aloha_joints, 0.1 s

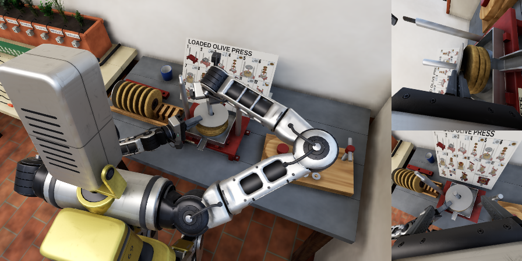R joints 125 56 -103 121 -90 69 46, 461 -170 342, 54 20 -82, 35 -94 0, 110. L joints 35 20 -67 105 -18 -30 148, 478 -106 166, 71 -70 -11, -8 8 -99, 3. Torso joints 390. Base. Camera -142 -334 999, 55 22 -81, 25 -96 -9
[0.616, 0.342, -1.176, 1.838, -0.311, -0.530, 2.575, 0.02, 2.175, 0.982, -1.801, 2.103, -1.576, 1.200, 0.810, 1.00, 0.390, 0.000, 0.000, 0.000]

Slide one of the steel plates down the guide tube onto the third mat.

[0.613, 0.334, -1.178, 1.819, -0.309, -0.524, 2.568, 0.16, 2.175, 0.983, -1.801, 2.104, -1.576, 1.200, 0.810, 1.00, 0.390, 0.000, 0.000, 0.000]
